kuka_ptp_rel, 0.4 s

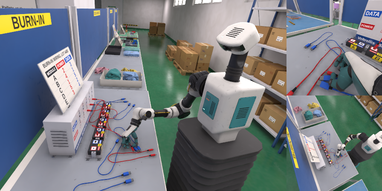R joints -12 29 119 55 -62 12, 380 -206 864, -9 54 -84, 99 17 0, 11, tips 17 29 107, 18 65 108, 6 44 74, -10 41 66, -21 39 60. Torso joints 402. Base. Camera 607 555 1619, -31 -84 -44, -95 31 8

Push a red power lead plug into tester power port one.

PTP_REL {A1 1.36, A2 -2.61, A3 -2.08, A4 -1.15, A5 -0.89, A6 -1.93}
GRIP(11.3)
